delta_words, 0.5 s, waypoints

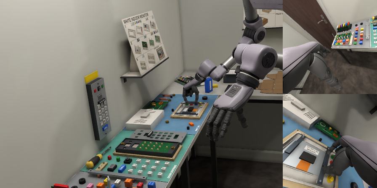R 211 656 1843, -1 100 0, -87 -1 50, 25, tips 14 16 124, 22 67 126, 5 45 63, -12 42 56, -28 40 51. L 204 423 909, 0 100 0, 93 0 36, 96, tips 15 12 123, 26 -105 124, 5 -106 125, -16 -106 122, -40 -102 103. Base. Camera 706, -3 30 95, 99 11 0

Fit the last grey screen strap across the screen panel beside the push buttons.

R down 16 close 15t502513498i499486496m500500500r500500500l500500500 L right 0 B500500500
